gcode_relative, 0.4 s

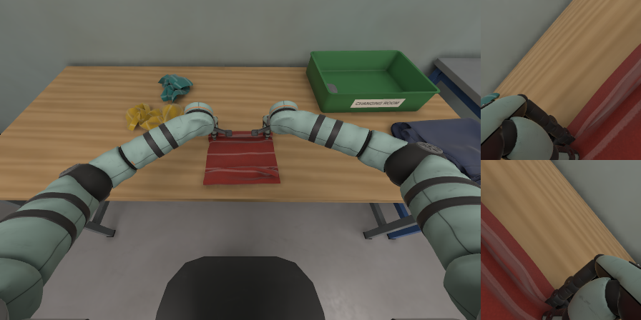R 603 -98 14, 0 0 -100, 100 8 0, 0, tips 12 29 105, 18 41 105, 4 41 106. L 598 96 14, 0 0 -100, -100 2 0, 0, tips 13 -31 106, 18 -43 106, 3 -42 106. Base. Head 0 48. Camera 146 0 534, 55 0 -84, 0 -100 0

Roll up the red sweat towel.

T1 G91 G1 X-0.5 Y0.5 Z-0.7 A0.0 B0.0 C0.0 S0.2
T1 M100 (thumb) 2.3 15.9 -9.1
T1 M100 (index) -1.7 -10.5 -6.2
T1 M100 (middle) 0.0 -6.3 -3.1
T2 G91 G1 X0.2 Y0.4 Z0.4 A0.0 B0.0 C0.0 S0.2
T2 M100 (thumb) 2.0 -16.8 -9.8
T2 M100 (index) -1.9 11.5 -6.5
T2 M100 (middle) 0.8 6.0 -3.8
